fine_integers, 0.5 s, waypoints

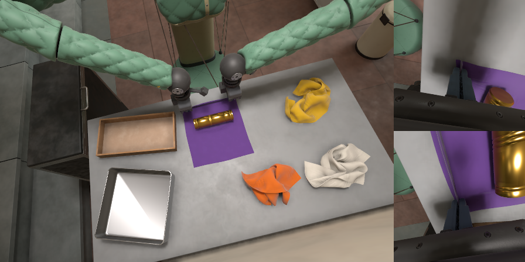R 600 -144 13, 0 0 -100, 100 1 0, 2. L 598 45 13, 0 0 -100, 100 1 0, 2. Base. Camera 1028 -109 830, -36 -2 -93, 21 97 -10
60015,-14435,1329,-22090,-22298,-54,233,59766,4519,1329,-22094,-22306,9,241,0,0,0

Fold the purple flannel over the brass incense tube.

60643,-14366,1129,-22109,-22294,33,369,60395,4587,1129,-22101,-22319,-26,479,-19,-44,1
